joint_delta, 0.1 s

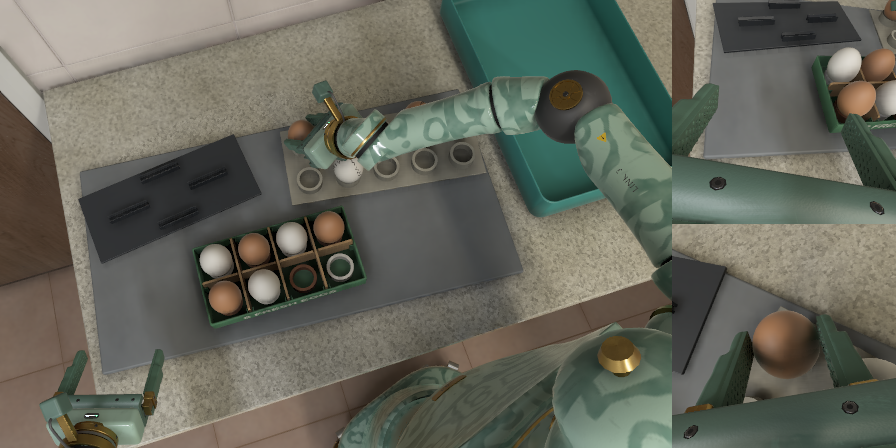R joints 85 17 -119 71 50 -38 -92, 641 -80 74, 68 20 -70, 28 -96 0, 52. L joints -15 66 9 114 -102 44 -39, 448 364 172, 69 -48 -54, -57 -82 0, 100. Torso joints 527. Base. Camera 188 166 1044, 27 -19 -94, -58 -81 0

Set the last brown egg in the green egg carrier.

R500501500500499501499497 L500500500500500500501500 B500500500
